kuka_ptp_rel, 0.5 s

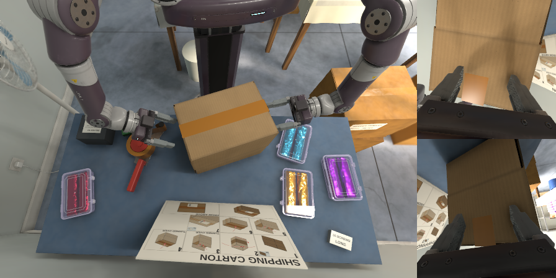R joints 36 61 30 73 -125 -62 16, 422 -248 190, 13 80 -59, -99 16 -1, 81. L joints 22 75 27 71 -114 -77 7, 402 111 179, -1 -96 -27, 100 -1 0, 80. Torso joints 909. Base. Camera 692 -139 825, -34 2 -94, 12 99 -2

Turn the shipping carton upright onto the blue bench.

R: PTP_REL {A1 6.49, A2 10.11, A3 -0.81, A4 -5.89, A5 -2.17, A6 -11.40, A7 -4.93}
L: PTP_REL {A1 -7.00, A2 7.23, A3 -6.71, A4 -10.20, A5 -0.63, A6 -3.38, A7 9.01}
